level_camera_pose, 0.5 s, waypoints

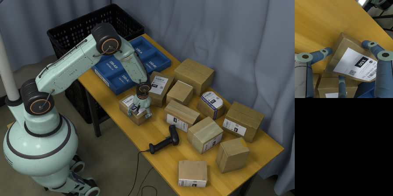R -42 1402 1113, -6 100 8, -66 -10 75, 93, tips 0 -41 146, 56 23 147, -57 25 148. Base. Camera 1467, -1 76 65, 100 1 0
R489851528494600508434490575093t500500500i500500500m500500500 B500500500

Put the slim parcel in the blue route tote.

R489851528494600507434490575137t500465500i510515499m491514498
